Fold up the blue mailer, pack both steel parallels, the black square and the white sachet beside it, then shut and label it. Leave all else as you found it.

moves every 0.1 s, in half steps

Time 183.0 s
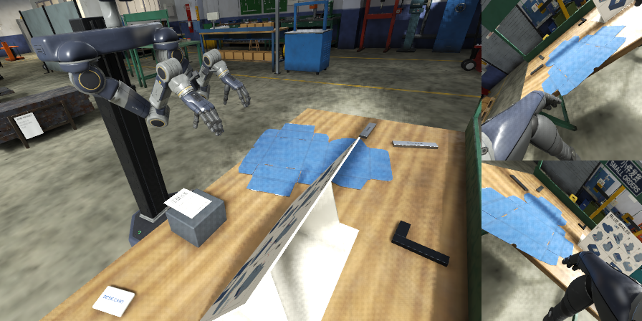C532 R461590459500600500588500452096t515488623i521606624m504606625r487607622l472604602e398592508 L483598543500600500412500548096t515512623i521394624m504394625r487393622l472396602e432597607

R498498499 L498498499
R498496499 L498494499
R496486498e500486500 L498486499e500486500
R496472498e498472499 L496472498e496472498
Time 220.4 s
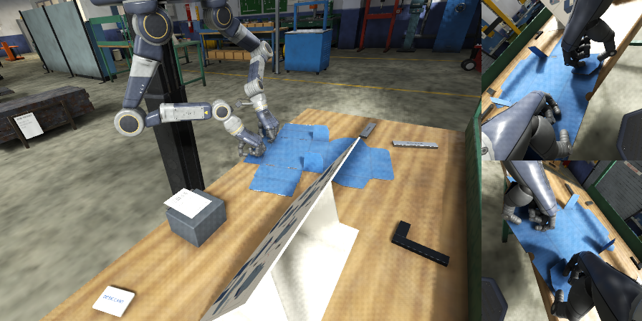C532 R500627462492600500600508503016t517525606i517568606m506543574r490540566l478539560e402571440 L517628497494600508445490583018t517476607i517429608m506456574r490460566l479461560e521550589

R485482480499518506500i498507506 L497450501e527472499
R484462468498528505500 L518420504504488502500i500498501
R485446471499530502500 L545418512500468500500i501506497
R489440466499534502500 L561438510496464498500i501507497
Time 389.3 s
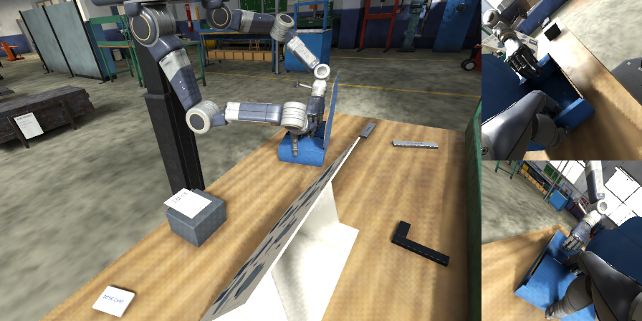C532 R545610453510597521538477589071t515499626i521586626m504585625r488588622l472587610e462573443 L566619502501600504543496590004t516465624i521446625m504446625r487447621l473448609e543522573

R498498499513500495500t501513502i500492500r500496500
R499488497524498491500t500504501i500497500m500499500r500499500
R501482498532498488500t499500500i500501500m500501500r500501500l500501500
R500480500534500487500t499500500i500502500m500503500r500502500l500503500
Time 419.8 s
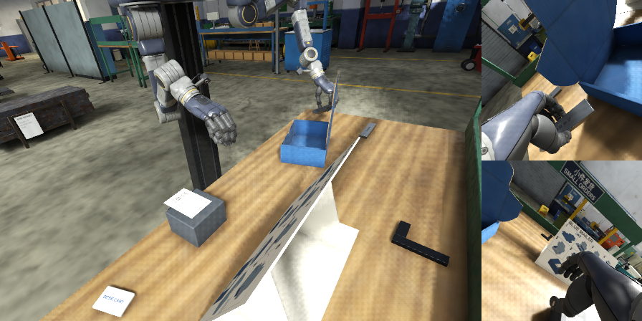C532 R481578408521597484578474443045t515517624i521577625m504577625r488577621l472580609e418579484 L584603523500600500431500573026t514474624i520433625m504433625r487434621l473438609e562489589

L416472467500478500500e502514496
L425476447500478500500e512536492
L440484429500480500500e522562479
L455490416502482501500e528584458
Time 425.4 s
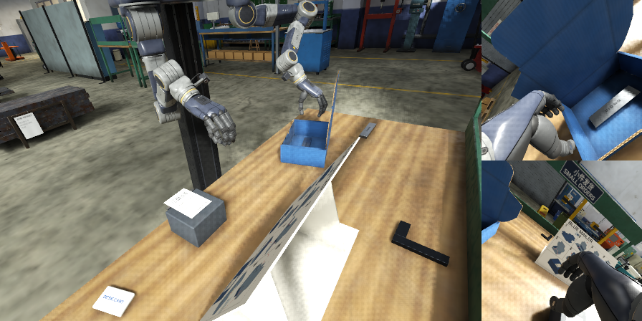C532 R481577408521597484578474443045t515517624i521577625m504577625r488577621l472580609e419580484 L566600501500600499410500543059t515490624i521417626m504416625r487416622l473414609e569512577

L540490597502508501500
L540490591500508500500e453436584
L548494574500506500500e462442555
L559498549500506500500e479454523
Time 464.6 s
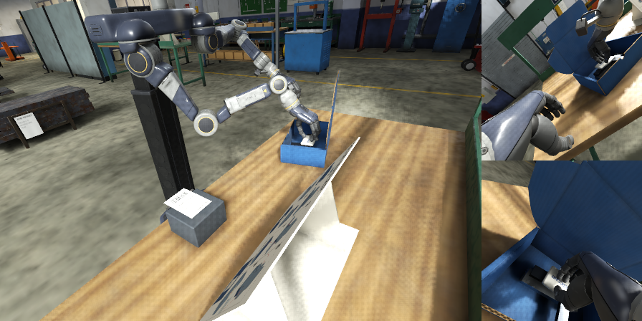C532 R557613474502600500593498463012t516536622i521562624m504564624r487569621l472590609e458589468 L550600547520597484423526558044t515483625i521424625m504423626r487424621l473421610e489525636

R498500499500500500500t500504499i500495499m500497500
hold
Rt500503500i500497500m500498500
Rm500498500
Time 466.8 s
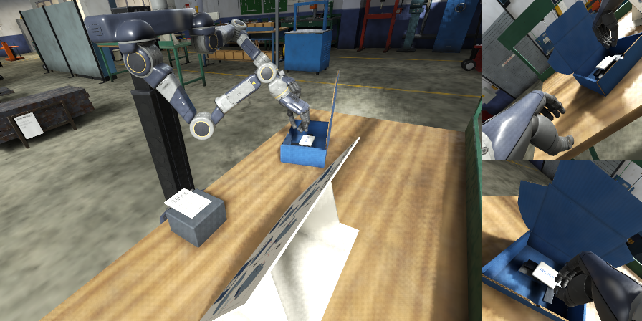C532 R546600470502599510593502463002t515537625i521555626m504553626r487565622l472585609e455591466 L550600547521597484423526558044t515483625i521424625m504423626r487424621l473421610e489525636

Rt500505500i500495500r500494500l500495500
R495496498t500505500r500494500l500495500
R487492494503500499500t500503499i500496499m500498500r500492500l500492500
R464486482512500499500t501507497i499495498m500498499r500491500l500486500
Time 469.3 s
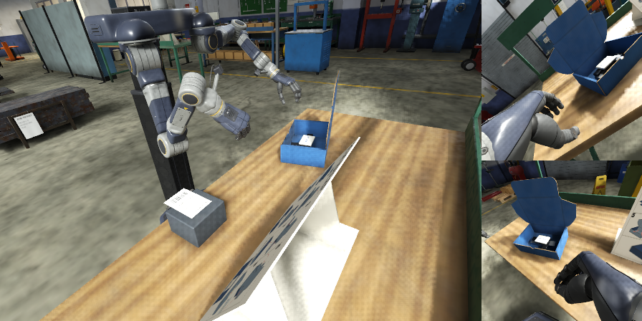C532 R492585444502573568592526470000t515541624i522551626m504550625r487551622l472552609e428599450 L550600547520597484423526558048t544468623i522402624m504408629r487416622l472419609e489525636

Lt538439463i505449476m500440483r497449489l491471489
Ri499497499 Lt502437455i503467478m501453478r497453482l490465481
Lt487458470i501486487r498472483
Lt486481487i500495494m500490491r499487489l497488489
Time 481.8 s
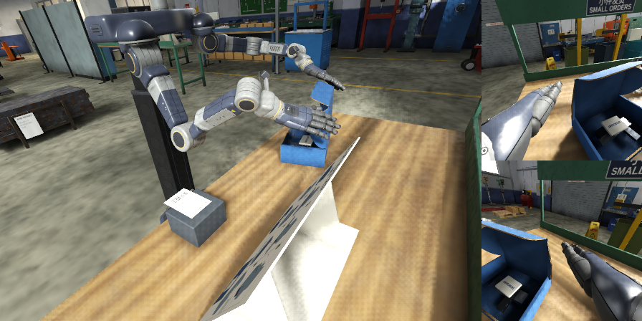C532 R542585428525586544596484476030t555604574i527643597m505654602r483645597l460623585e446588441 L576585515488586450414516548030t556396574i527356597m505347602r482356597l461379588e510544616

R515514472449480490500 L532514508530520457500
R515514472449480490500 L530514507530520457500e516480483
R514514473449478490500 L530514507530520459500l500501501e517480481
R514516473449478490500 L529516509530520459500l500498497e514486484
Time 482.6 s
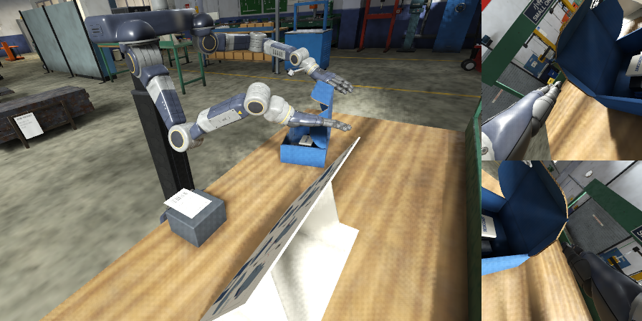C532 R550592415534593482592471525030t555604574i527643597m505654602r483645597l460623585e445587438 L591592520537592489450529582030t556396574i527356597m505347602r482356597l461379588e515539610

R505502498470488493500 L504502495517512477500
L499498497507504490500
R497498501 Ll499498497
L497500501
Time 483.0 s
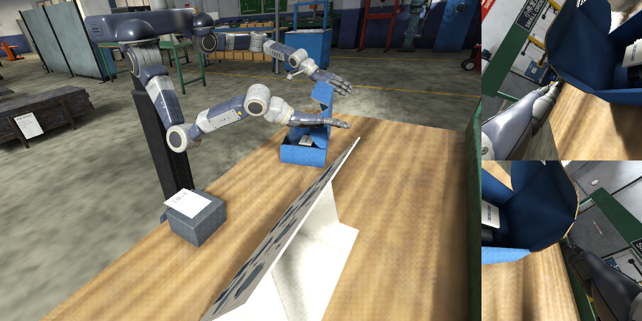C532 R551593414536590475591472531030t555604574i527643597m505654602r483645597l460623585e443588437 L592592519544590493456528585030t556396574i527356597m505347602r482356597l461379588e516539610

hold
hold
hold
R496498500 L495498502
hold
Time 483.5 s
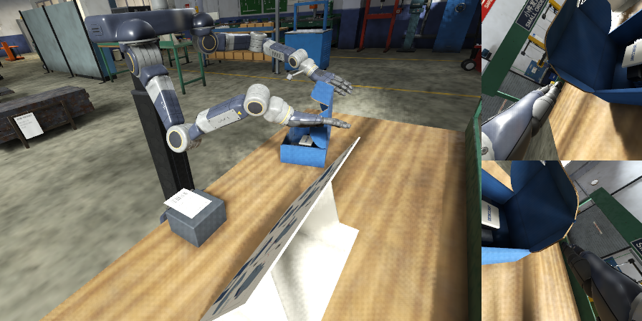C532 R550592415536590475591472531030t555604574i527643597m505654602r483645597l460623585e443588437 L591592520543590493455528585030t556396574i527356597m505347602r482356597l461380588e516539610

L497498501
hold
hold
R492500518500492500500 L482502492500508500500
R487502534500482500500 L466502483502514501500
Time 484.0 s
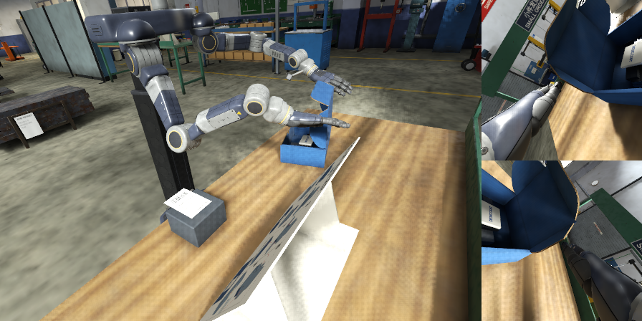C532 R550593416537590476590472533030t555604574i527643597m505654602r483645597l460623585e443588438 L590593519543590492457528586030t556396574i527356597m505347602r482356597l460380588e515539610

R494498539500478500500 L467496476502518501500e508480493
R501494536500478500500t501500500 L476492471500522500500t499499500
R506498531500480500500 L482498472500522500500t499499500
R504504526500482500500t501500499 L484504477500518500500t502500499e502520490
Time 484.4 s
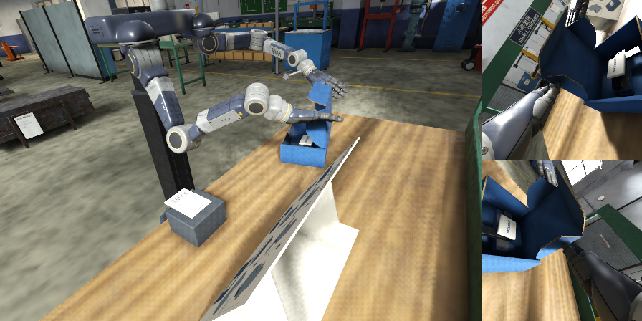C532 R550593424540590482584472547029t554604575i527643597m505654602r483645597l460623585e443588437 L585593513541590486470528591029t553395575i527356597m505347602r482356597l460379588e516537609

R500504515500488500500t502500499 L488504488498510499500e501516494
Rt503500499i500500499 L494502495t503500499i500503503e503506493
L495500498501502498500t504501499
R498498504 Lt503501499i501501501
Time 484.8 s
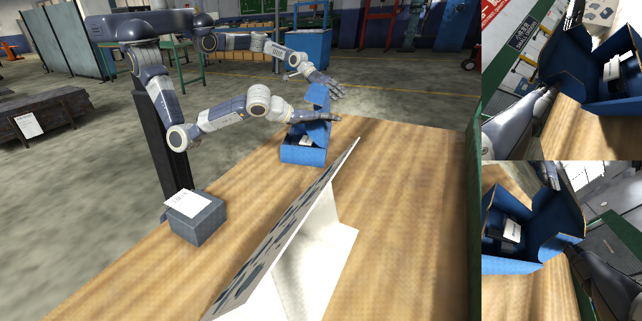C532 R550593425541590485581472551029t555604574i526642598m505654602r483645597l460623585e443588437 L584593512541590483475528593027t554395574i525359600m505347602r482356597l460379588e516539609

Ri502500500 L496498498i502499498
Lt503501499
Rt502499500 Lt502500500i502498497
Ri502501500 Lt501500500i502497496e497528497
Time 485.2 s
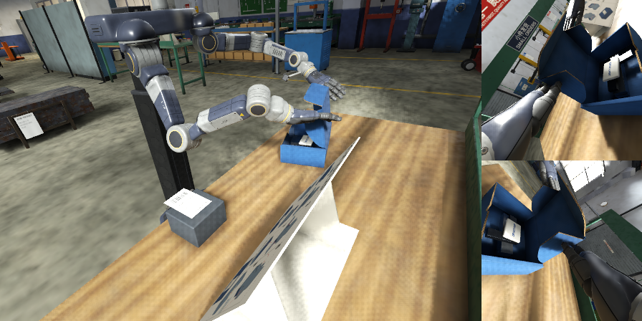C532 R550593425541590485581472551029t555604574i526642598m505654602r483645597l460623585e443588437 L584593512541590483475528593028t556396574i526359599m505347602r482356597l460379588e516539609

Ri502501499 Lt502500500e491558496
Rt502500499i502502498 L495498498t503501499i502498497e485570493
Li502499498e486568487
Lt500500499i503499499e484566482
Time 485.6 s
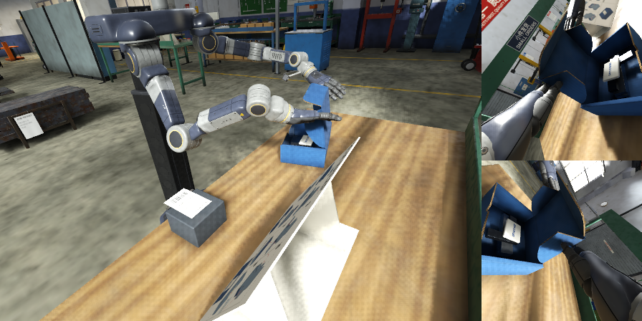C532 R550593425541590485581472551030t556604575i527644596m505654602r483645597l460623585e444588437 L584593512541590483475528593029t558397574i526358597m505347602r482356597l460379588e513552608

Ri502502498 Lt500500499i503498498l500501501e484566477
Ri501501498 Lt501500500l500498497e483566470
Ri501500500 Lt499499500i502499499e483562466
Ri501500500 L496498498i502499499e482556463
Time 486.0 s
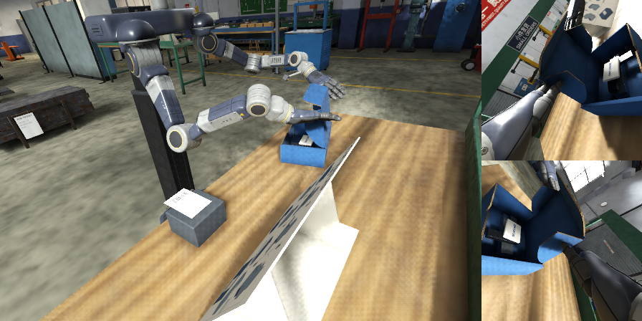C532 R550593426541590485581472551030t557604574i527644597m505654602r483645597l460623585e444588437 L584593512541590483475529593030t558397574i527357596m505347602r482356597l461380589e509567603

Ri501500500 Lt499500500e483552460
R489504504i501500499 L488504501t498500500e479548469
R481510509t500500499 L477510507e477536487
R470518513i501501497 L469518510
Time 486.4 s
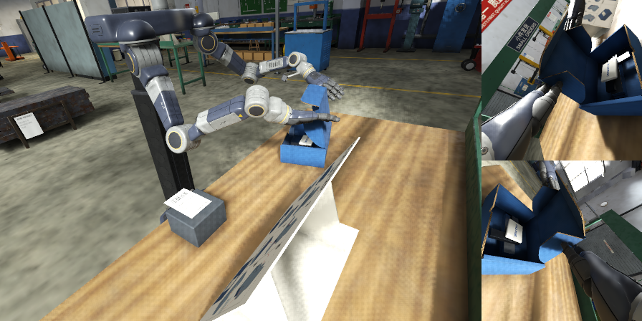C532 R549594426541590485581472551030t556604574i527644597m505654602r483645597l460623585e442589438 L582594512541590483475529593031t557397575i526356595m505347602r482356597l461379588e504577598

R467524516i501500498 L464524512
R467528516t500501500i502499500 L466530513t498499499i503500500
R470530513i502499501 L469532510
R473532512t500500499 L474534510t498498499i504500501
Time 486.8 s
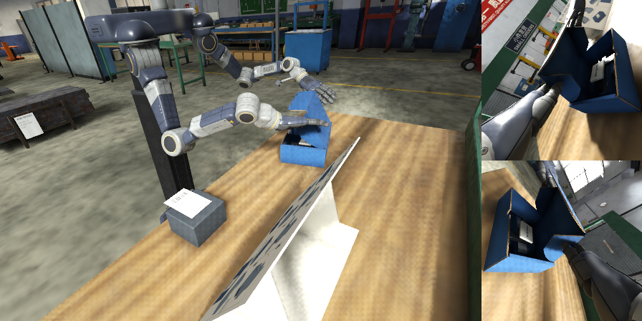C532 R542600429542590485581471551030t556604574i526644594m505654602r483645597l460623585e436594443 L576600515541590483476529592031t556397574i526355594m505347602r482356597l461379588e497582599

R476534509t501500499i502499502 L476536509
R481534507t500500499i503499503 L479534508t497498499i503502503
R484530506i503498503 L484532506t497499499i503502503
R488520501i503497504 L497524501504514502500
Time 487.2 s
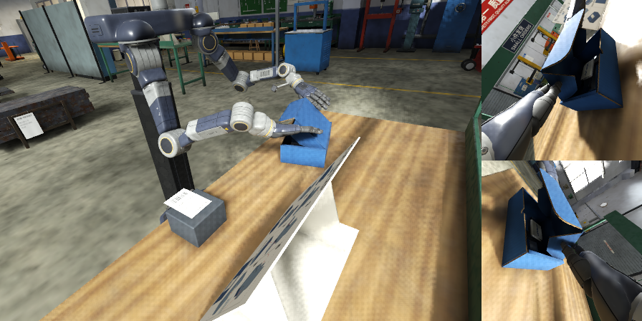C532 R538606430542590485581471551031t557603574i526646594m505654602r483645597l460623585e431597447 L572606517541589482476530592031t555396574i527353593m505347602r482356597l461379588e491587600

R492508494t502500499 L511514496504532502500t497499500i503502503
R492476490500500504500 L513506495504528500500t499499500
R486440492501502507500t501500499i502498503 Lt500499500i503503503
R479428504504502515500t499501499i500499501 Lt498499500i503502502
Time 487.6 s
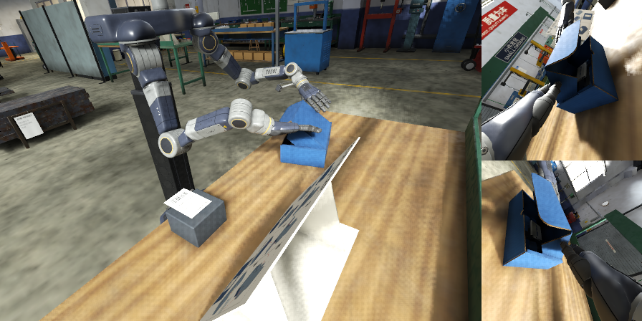C532 R536604429540591485581472551030t558603574i529643597m505654602r483645597l460623585e432596445 L574607516537590476491529595030t554395574i527354594m505347602r482356597l461379588e496583600

R474438519507500523500t497501500i498500499 L494504499503500499500t501500500i503502502
R474456532512500527500i498501499 Li503503503
R474472543513502530500 L496502498l500501501
R479494547511502529500t500500501 Lt502500499i503503503l499498497
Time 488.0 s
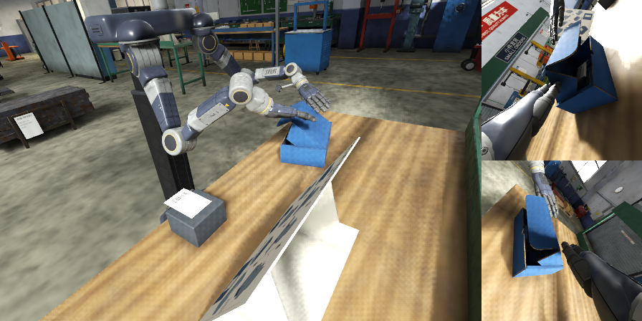C532 R530592436521598492586486549030t555604574i527644597m505654602r483645597l460623585e439591439 L574608516537590476491529595029t554396575i527357597m505347602r482356597l461380589e496583600

R488514547508500521500
R492522532506500511500 Lt502500499i502502503
R494524513 L496500500t502500499
R495516502 L491478509504496502500t503501499e508486512
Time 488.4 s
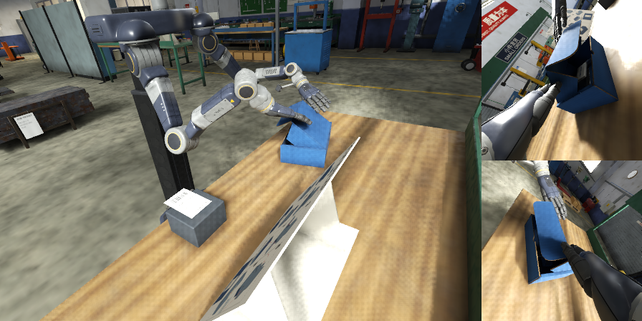C532 R528596443510599496587493548030t556604575i527643597m505654602r483645597l460623585e440591440 L574607516537590476491529595029t555396575i528356597m505347602r482356597l460379588e496583600

Ri500501499 L486448522504492506500t501500499i501501501
Ri500500499 L470436524503484512500t501500499i500501500
Ri501500500 L451442515505474518500t499500500i498499498
L438450505505468522500
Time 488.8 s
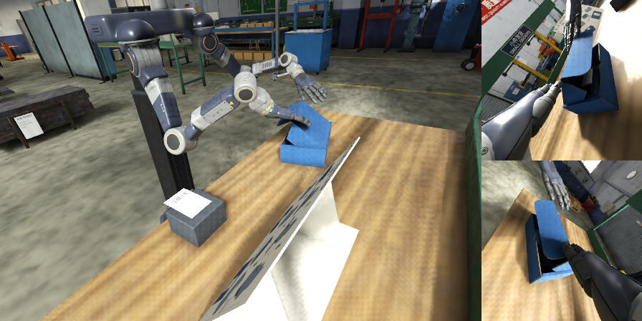C532 R528597443510599497587493548030t556604575i526645595m505654602r483645597l460623585e439592441 L569597520533592481481527594028t557396574i529358599m505347602r482356597l460379588e496580605

Ri501498502 L428456500505464524500
Ri501497503 L424458499504462526500i499499499
Ri501497503 L423458496504462526500l500498497
Ri501497503 L421460495505466524500e526484490
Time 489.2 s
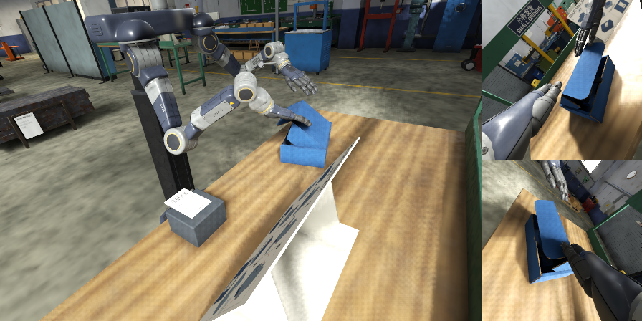C532 R528597443510599497587493548030t556604575i526645595m505654602r483645597l460623585e440591441 L551587520518598492448516584029t555396574i527357597m505347602r482356597l460379588e496580605

Ri501497503 L422464493505468524500e530482487
L418474487503474519500e527488479
Ri501497503 L413486478502482514500e524488480
Ri501497504 L412502471502490510500e520492480
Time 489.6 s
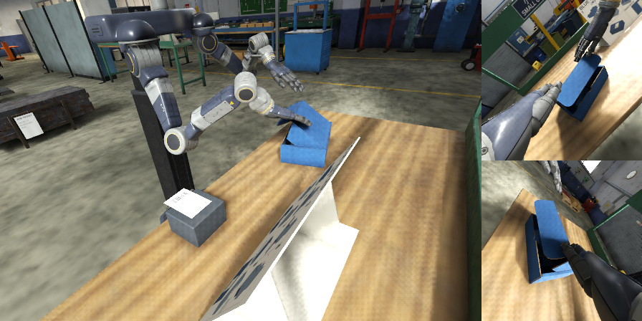C532 R528596443510599497587492548030t556604575i526644595m505654602r483645597l460623585e440591441 L532581517505600496431506572029t555396574i527357596m505347602r482356597l461379588e501577601

Ri501498503 L418514463e512504473
Ri501496504 L432530456e504516467
Ri502496504 L452542452
L474532466
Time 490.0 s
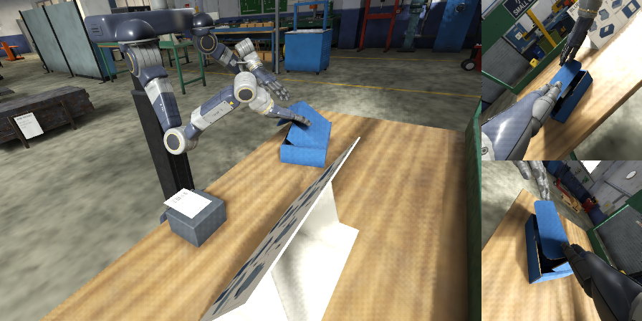C532 R528596443510599497587492548030t556604575i527643596m505654602r483645597l460623585e439591441 L518587508503600497430505571029t555396574i526357596m505347602r482356597l461379588e503579595

L491512487
Ri501497504
hold
hold
hold
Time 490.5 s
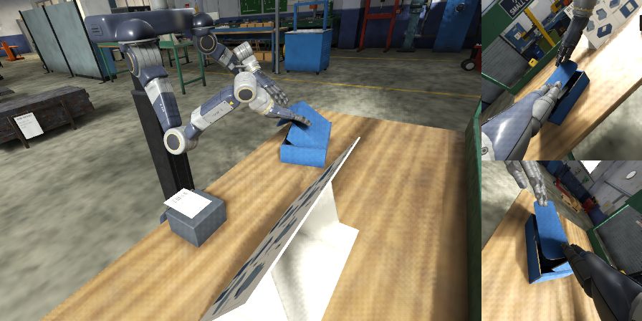C532 R528596443511599497587492548030t556604575i527643597m505654602r483645597l460623585e439591441 L517589506503600497430505571029t555396574i526357596m505347602r482356597l461379588e502580594

hold
L500500500
Ri500497504
hold
Ri500498502
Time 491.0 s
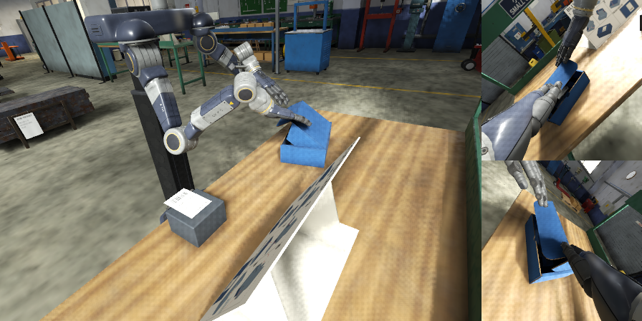C532 R528596443511599497587492548030t556604575i527643597m505654602r483645597l460623585e439591441 L517589506503600497430505571029t555396574i526357596m505347602r482356597l461379588e502580594

Ri500497503
Ri501498502 L500506500
R496502500 L503526499
R495502502 L503540497498500499500
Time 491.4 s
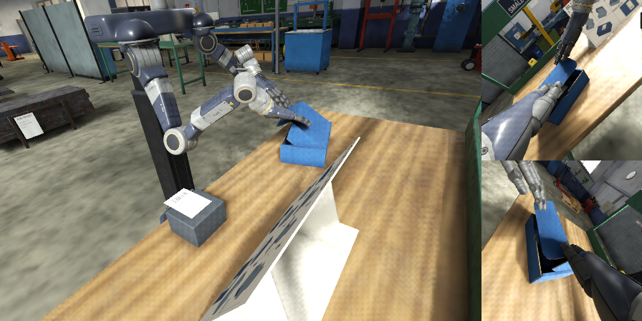C532 R527597443511599497587492548030t556604575i527644597m505654602r483645597l460623585e439592441 L518593506503600497430505571029t555396574i526357596m505347602r482356597l461379588e500582594

R495502502499500502500 L505536498l500501501
Ri501498502 L508530497l499498497
R496502500 L511530496
R496504500i501497502 L513532495e492504507
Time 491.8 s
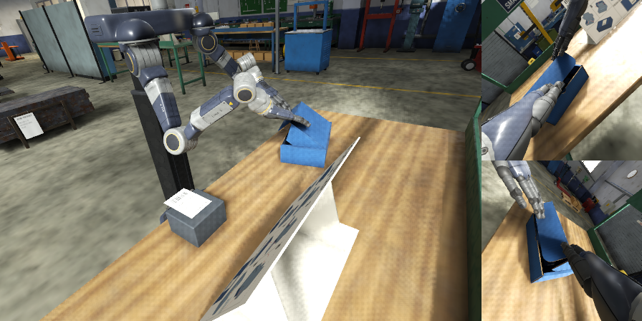C532 R527597443510599497587493548030t556604575i527643597m505654602r483645597l460623585e439592441 L520600505504600496430506571029t555396574i526357596m505347602r482356597l460380588e495585596

R495506502 L516530494
R494508504 L516528494
R492510503i500497503 L513526495l500498497
R490512502 L506524496m499500501
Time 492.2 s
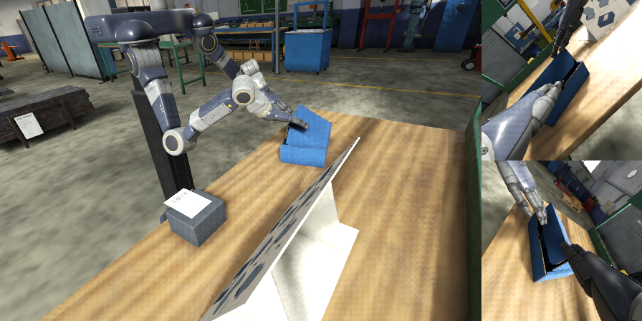C532 R526599444510599497587493548029t556604575i527641598m505654602r483645597l460623585e438593442 L523606504504600496430506571029t555396574i526357596m505347602r483356597l460379588e493586597

R488518503 L500522500r500501501
R485524504 L495516502m499500500r500501502
R484528506 L489512504m498501501
R486530507 L483504514
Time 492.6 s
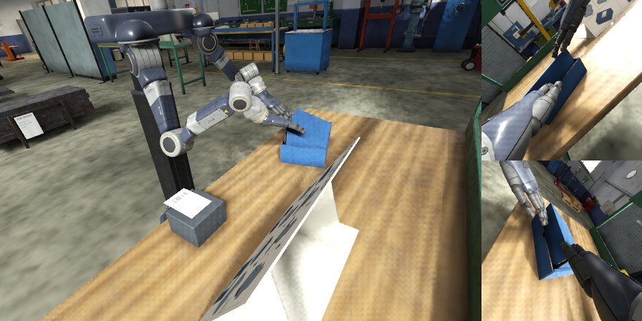C532 R523604444510599497587492548029t556604575i526643596m505654602r483645597l460623585e434596445 L522610504503600496430505571028t555396574i526357596m505349605r483358600l461380588e491588598

R487532505i502497504 L472492538m498498498r499497497
R487532505 L470484561m499497496e462494551
R483532508 L485484577m501499498e461482568
R483534508i502498503 L505486586e459470576
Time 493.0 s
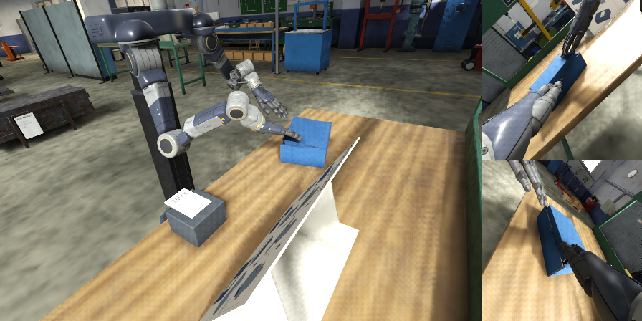C532 R520612445510599497587493548029t556604575i526643598m505654602r483645597l460623585e429599449 L518607518504600496430506571029t556396574i527357596m504347602r482355597l461380588e482587609

R489536506i502499502m500497503 L521488589
R492530503 L530490588
R495516502i501497503m501498502 L535492588
R495496496i500499500m501498501 L533492574
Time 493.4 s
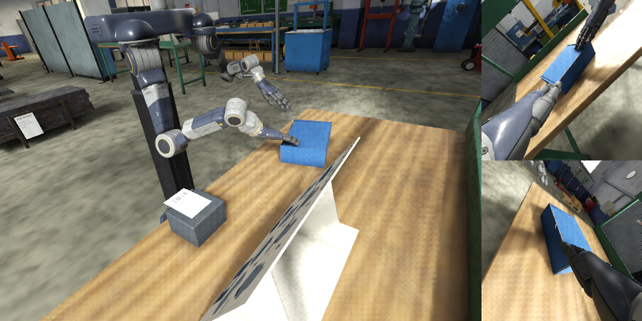C532 R519616446511599497587492548030t556604575i528643598m503655600r483645597l460623585e426600452 L524605535504600496430506571029t556396574i526357596m504347602r482355597l461380588e472578624

R493470486m501499501 L518496539
R489446475m501498502
R488436473i499501499e518482460
R489446475m500500501 L496498498501500498500
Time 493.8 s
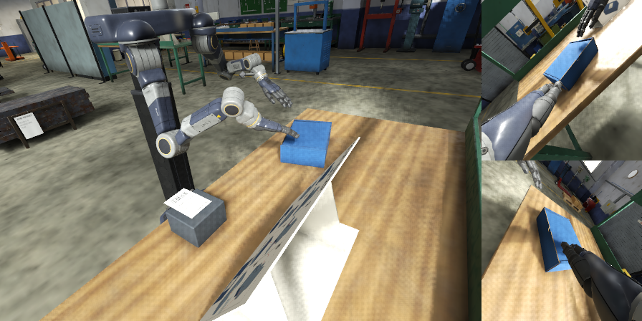C532 R517605441510599496587493548029t556604575i527643598m505653602r483645597l460623585e429598447 L526605540504600496430505571029t555396574i526357596m504347602r482355597l461379588e469576627

R492470488i499501499
hold
R499498502m500501499
Rm500501498
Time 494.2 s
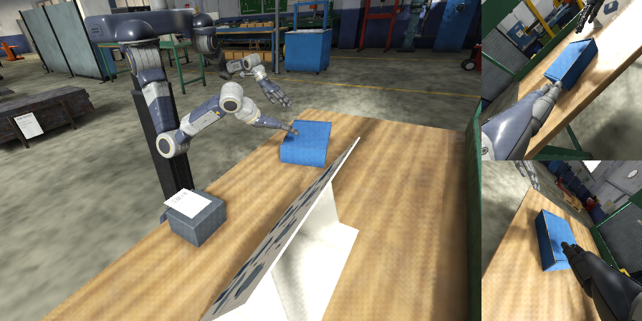C532 R517603440510599496587493548030t556604575i526643597m504654601r483645597l460623585e430597445 L526605540504600496430506571029t555396574i526357596m504347602r482355597l461379588e469576627

hold
hold
Rt507495502i500497504
Rt521474516i498487513m500493506r501496505l501499501
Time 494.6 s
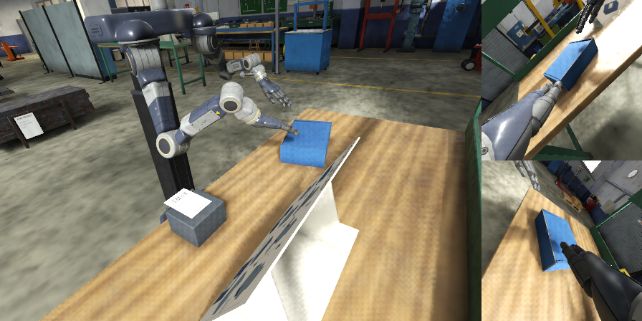C532 R517603440510599497587493548031t560601576i526641600m504651605r483644597l460623585e430597445 L526605540504600496430506571029t555396574i526357596m504347602r482355597l461379588e469576627

Rt518445534i496478519m500475516r502488512l503497504
Rt488420545i496472520m500462518r504473520l506491510
Rt443412533m500465511l509485514
Rt443438514i499490505r502479510l508488511 Ll500501501
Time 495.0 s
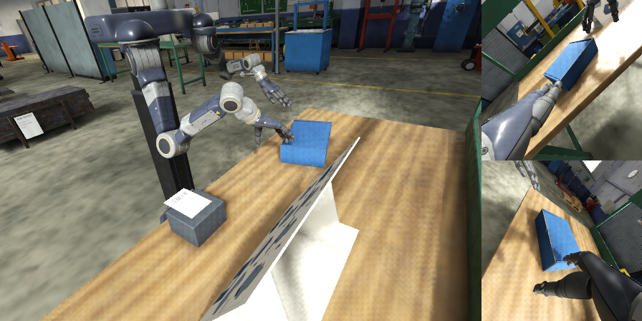C532 R517603440510599496587493548089t539507626i522612622m504610625r486618618l468611598e430597445 L526605540504600496430506571029t555396574i526357596m504347602r482355597l461379588e469576627

Rt468470500i499492503r501487505l504494505 Ll500498497
Rt488489497i499495502l502496503
R496498498t494502500i499497501m500497500r501494501l501496503 Ll499497496
R491476481t496512501i500491501m500489500r500488500l502490505
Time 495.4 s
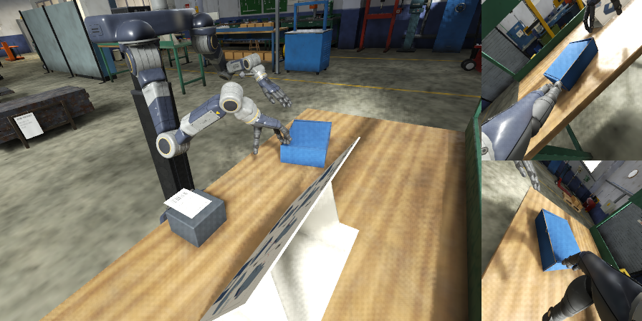C532 R516602440509599497587493548096t516492624i521603625m505605626r488605621l471603603e430597445 L526605540504600496430506571029t555396574i526357596m504347602r482355597l461380588e469576627

R484450462t498514501i500488501m499489500r500487500l501491505
R484456467t500511500m499489500r500488500l501494503
Rt500509499i500496498m500488500r500487500l500494503
R498496499t500510500i500494499m500488500r500487500l500491503
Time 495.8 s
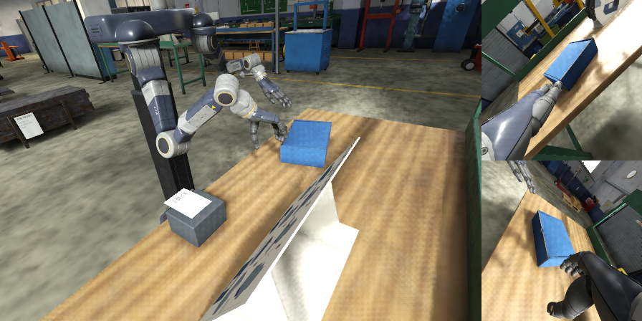C532 R514595434510599497587493548066t515508624i521590626m504588626r487587621l472593608e432594440 L526605540504600496430506571029t555396574i526357596m504347602r482355597l461380589e469576627

Rt500512500i500491500m500488500r500488500l500489502
Rt500511500i500489500m500488500r500488500l500487501
Rt500509500i500490500m500488500r500488500l500489500
Rt500509500i500489500m500489500r500495500l500490500
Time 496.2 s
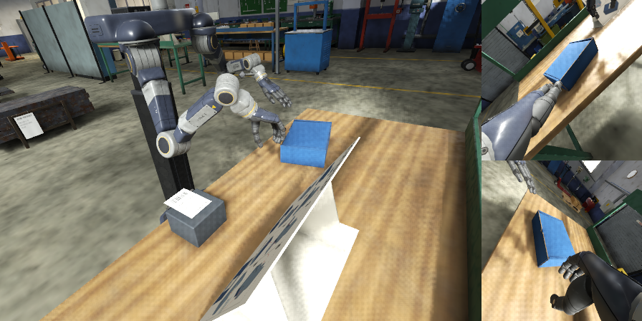C532 R514595434510599497587493548039t515521625i521577626m504572626r487571621l472577610e432594440 L526605540504600496430506571029t555396574i526357596m504347602r482355597l461380589e469576627

Rt500502500i500489500m500494500r500495500l500495500
Rt500503500i500493500m500497500l500496500
Rt500502499i500498499m500498499l500497500
Rt500503500i500499500m500499500 L516494490495496496500
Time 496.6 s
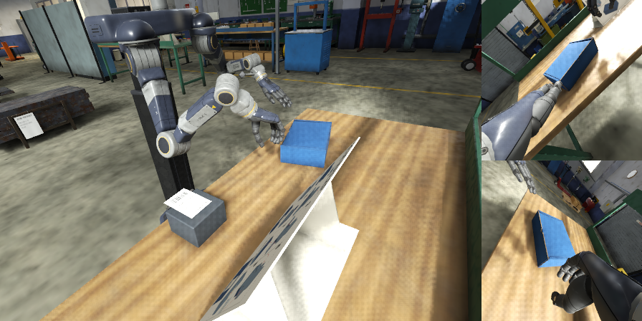C532 R514595435510599497587493548028t515525624i521568625m504567625r487568621l472571610e432594440 L527605540504600496430506571029t556396574i526357596m504347602r482355597l460380588e469576627

Rt500504499i500496499m500498499 L547484473490488489500
Rt500509498i500494499m500497499 L567478462484482482500
R498500499t499500500i501500500m500501500 L574476459483480479500
Rt500497501i500503501m500502501 L556482468486484483500
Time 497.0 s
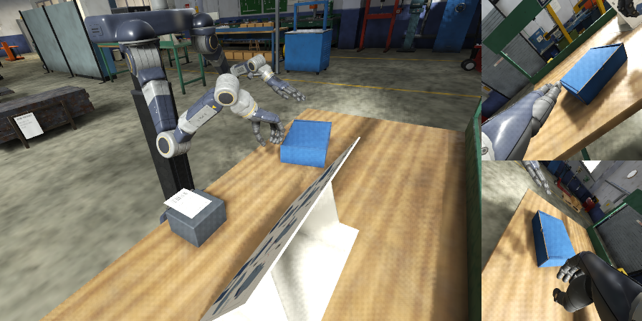C532 R514595434510599497587493548021t515529624i521565625m504566625r487568621l472571610e432594440 L542600532518597486423523560029t555396574i526357596m504347602r482355597l460380588e474582619

L524490485
Ri500501500
hold
hold
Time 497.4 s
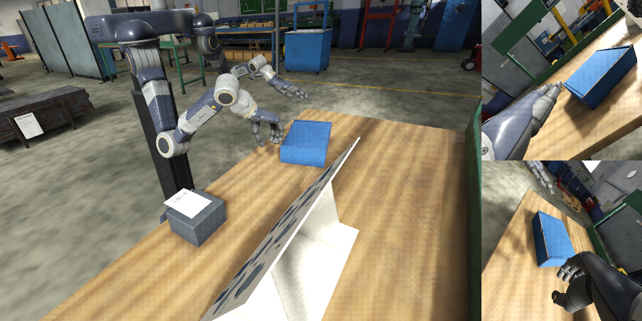C532 R514595434510599497587493548026t515527624i521567625m504568626r487568621l472571610e432594440 L544600531520597485423525558029t555396574i526357596m504347602r482355597l460379588e475584617

B501502497
B503509486
B506519472
B510529458
